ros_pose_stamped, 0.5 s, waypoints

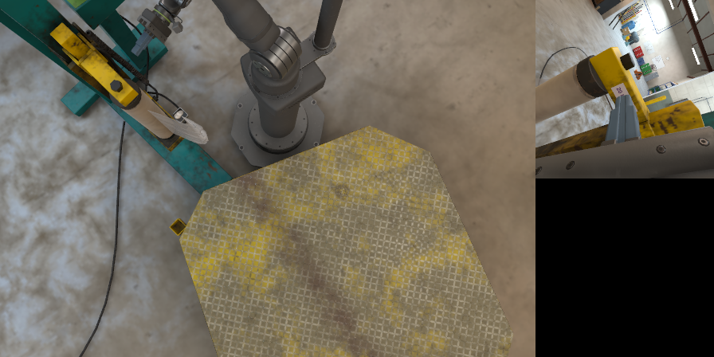R 350 -286 902, 94 31 -10, 16 -17 97, 0. Camera 294 398 2232, -5 -9 -99, -83 56 -1
pose: {position: {x: 0.3497, y: -0.2862, z: 0.9022}, orientation: {x: 0.496, y: 0.552, z: 0.581, w: 0.333}}
gripper: {position: 0.0000}

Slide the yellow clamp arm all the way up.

pose: {position: {x: 0.3443, y: -0.2941, z: 0.8773}, orientation: {x: 0.525, y: 0.474, z: 0.613, w: 0.352}}
